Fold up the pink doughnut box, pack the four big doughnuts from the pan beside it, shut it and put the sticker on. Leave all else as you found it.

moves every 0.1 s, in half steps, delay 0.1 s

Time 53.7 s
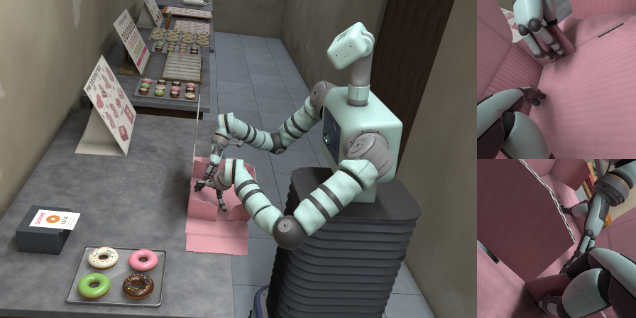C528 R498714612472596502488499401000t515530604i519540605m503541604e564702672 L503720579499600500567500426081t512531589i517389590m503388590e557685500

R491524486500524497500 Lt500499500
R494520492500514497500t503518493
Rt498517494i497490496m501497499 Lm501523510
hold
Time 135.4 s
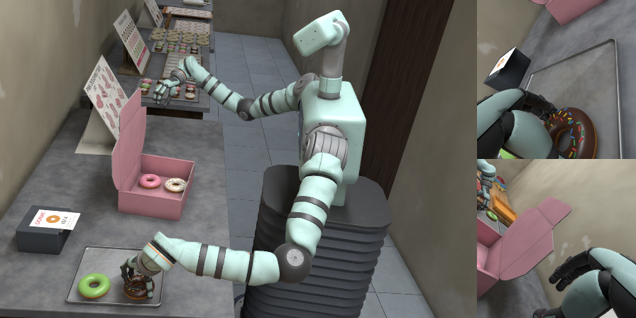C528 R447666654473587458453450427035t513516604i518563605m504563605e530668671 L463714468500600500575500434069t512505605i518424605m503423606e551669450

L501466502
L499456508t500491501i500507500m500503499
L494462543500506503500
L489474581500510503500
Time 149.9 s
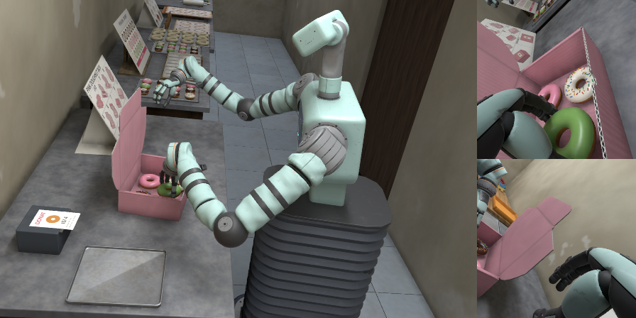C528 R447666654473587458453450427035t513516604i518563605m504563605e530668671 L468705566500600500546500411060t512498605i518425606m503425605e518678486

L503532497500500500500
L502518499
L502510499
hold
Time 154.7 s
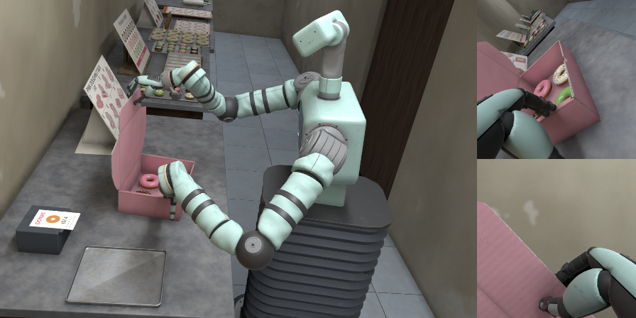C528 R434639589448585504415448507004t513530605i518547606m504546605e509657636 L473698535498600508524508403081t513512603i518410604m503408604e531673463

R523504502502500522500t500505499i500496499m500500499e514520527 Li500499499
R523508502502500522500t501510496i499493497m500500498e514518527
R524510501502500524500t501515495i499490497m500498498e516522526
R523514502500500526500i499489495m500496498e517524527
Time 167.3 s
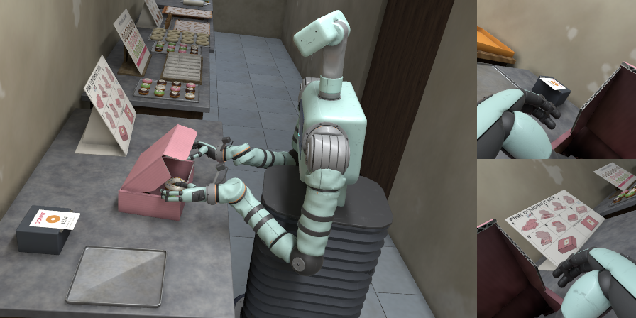C528 R475692608413521455454500589055t512506604i518575604m503571605e583703645 L471692549421521558559500581055t513495605i518425604m503429605e572703497

Rt500504500i500496500m500498500 L503498500i500501501
R520496499500496500500i500497500m500499500e523500499 L520498496500504500500e522500498
R542496501500492500500t501513500i500493500m500496500e550498501 L539496491500508500500e546496490
R541496526500488500500t500503500i500497500 L537496470500512500500
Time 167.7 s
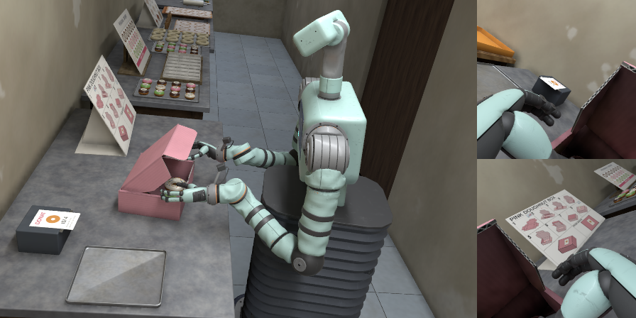C528 R476692608414521453452500588053t513507604i518572605m503573605e585703645 L472692549422521559560500580057t513495605i518426605m503426605e574703496

R526498554500484500500t500507500i500495500e533478569 L517498445500516500500
R504494577500478500500t500497500i500500501m500498500e517464597 L492494424500522500500e503466402
R487484588501472502500i500501500 L473484413500528500500e484448382
R478460562508474494500 L466478443489524496500e447444391
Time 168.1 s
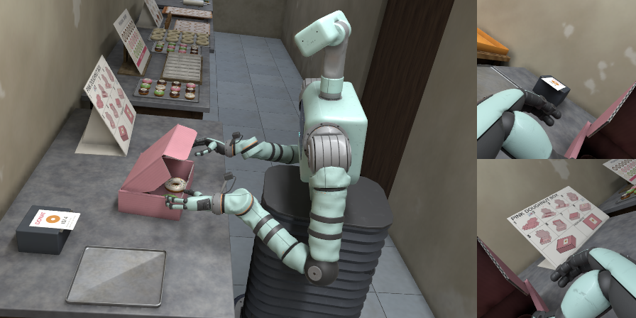C528 R482691618421521443442500581042t513514604i518567605m503570605e593698659 L476692538430521568570500571057t513495605i518426606m503426605e579699481

R474438519517482486500t500498500 L464478488477516491500e419454429
R472432494522486482500 L464478509470514488500e408458451
R476434486522486482500 L464478509468514490500e407452459
R480436485523484484500 L464478506470516491500e412444461
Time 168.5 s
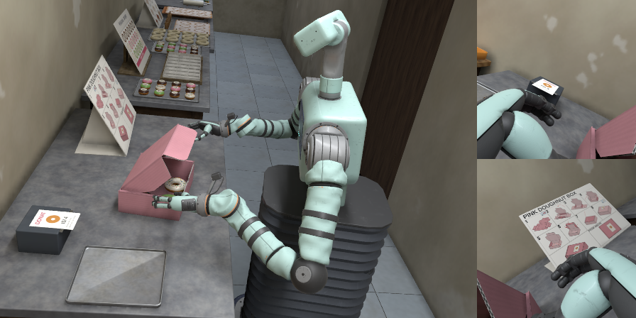C528 R477681625433534434429498571046t513510604i518569605m503569605e579684682 L469688533443535574580505560057t513495605i518426606m503426605e564688463

R483438483525482483500 L463476505470520491500
R485442479523482481500 L461478503471522493500
R487446477522482482500 L461478503472522494500
R488450476520482484500 L463480502472524494500
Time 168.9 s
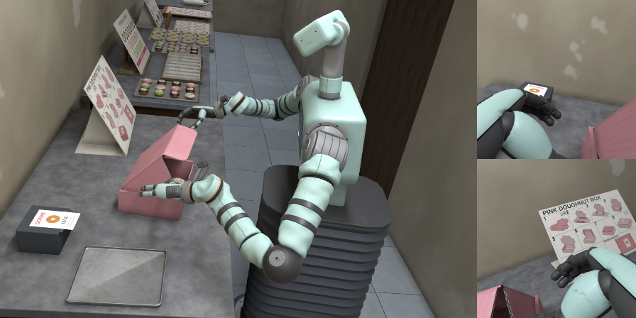C528 R473669621447554434421496561046t513510604i518569605m503569605e560670690 L460685534456555571588512545057t513495605i518426606m503426605e545674456

R490454472520482484500 L463480502475524495500
R492458468522482482500 L463482502475526497500
R493464467523482484500 L463486502476526499500
R494468464521480485500 L461488503476526499500
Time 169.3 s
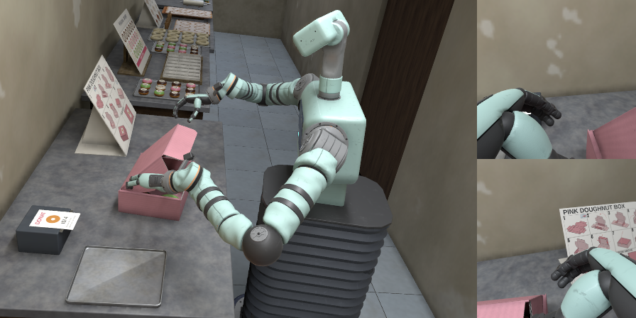C528 R470660615464570438413498549046t513510604i518569605m503569605e543656690 L452682535471570565595516525057t513495605i518426606m503426605e532659453

R496470460519478485500 L464490506477528501500
R497476458519478485500 L464494506477528503500
R497480456520480486500 L465498508477528503500
R498482453520478486500 L466502509478528505500
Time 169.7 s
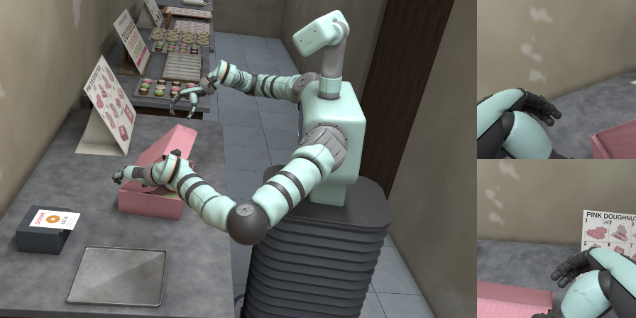C528 R469655607482582446406502535046t513510604i518569605m503569605e530646685 L443681536483581556598519502057t513495605i518426606m503426605e522648455

R498486450520478486500 L468506511479528506500
R498492447521478488500 L467510514479528509500e461474532
R497496446520478489500 L468516518480528511500
R494498445518478490500 L470520520480528511500
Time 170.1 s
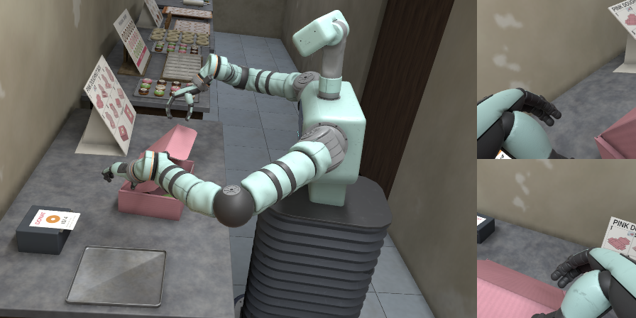C528 R469653596499591459402508520046t513510604i518569605m503569605e518638675 L435684538490589545595522477057t513495605i518426606m503426605e514641461

R496502444518476490500 L471524521480528514500
R494504443518476490500 L473530524481528515500
R492506439518476490500 L476536527481528515500
R491508438518476490500e469496424 L477542529483528517500
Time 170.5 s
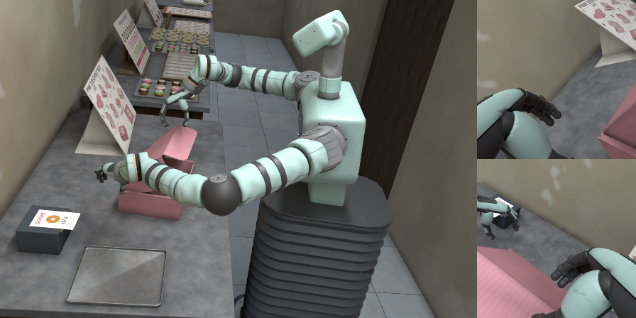C528 R467654584513596474401514504046t513510604i518569605m503569605e509633661 L428690542490593534585526454057t513495605i518426606m503426605e507641469

R489510439519476492500 L477546532484528518500
R488514438518476493500 L479552535485526520500
R488512440516476495500 L482554535486526521500
R492508462510484497500 L489538524491518515500
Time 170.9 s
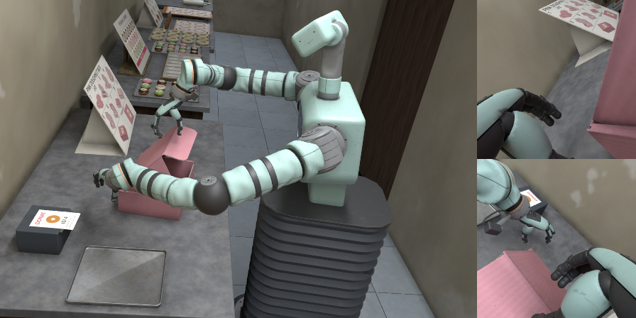C528 R464657570524597492403523488046t513510604i518569605m503569605e503631644 L422701549484595526569529434057t513495605i518426606m503426605e503650481

R500502487
L504498505
hold
R503496503500500500500
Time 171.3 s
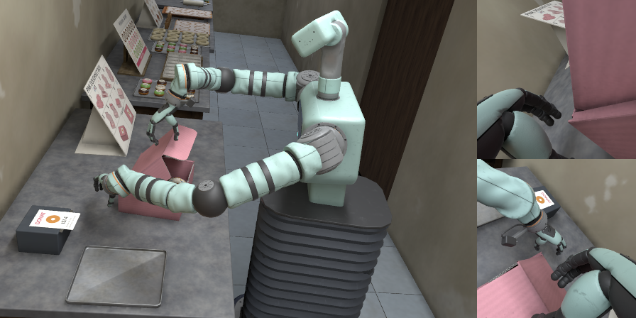C528 R463658565526597498405525482046t513510604i518569605m503569605e502630637 L420707552481595524562531428057t513495605i518426606m503426605e503655487

hold
hold
L504494502
hold
